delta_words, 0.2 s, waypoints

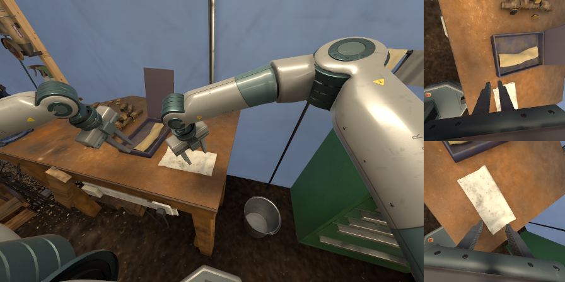R -61 436 393, 10 95 30, 79 -26 56, 65. L -332 407 415, 15 93 33, 24 -36 90, 20. Base. Head 15 42. Camera 592, 0 67 74, 100 0 0

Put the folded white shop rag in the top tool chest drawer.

R left 8 up 2 away 11 tipnear 3 cw 10 tipleft 4 L left 21 up 12 away 4 tipnear 2 tipleft 1 B500500500
